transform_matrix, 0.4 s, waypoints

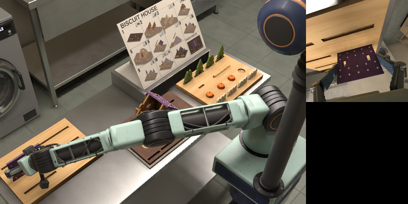R 630 557 75, 71 0 -70, 0 100 0, 129. Base. Camera -288 825 1196, 50 -51 -70, -71 -71 0
matrix: -0.699 0.001 0.715 0.630 0.002 1.000 0.000 0.557 -0.715 0.001 -0.699 0.075; gripper: 0.129
base: 0.000 0.000 0.000

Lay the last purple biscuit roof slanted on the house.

matrix: -0.711 0.035 0.702 0.625 0.026 0.999 -0.023 0.546 -0.703 0.002 -0.711 0.111; gripper: 0.126
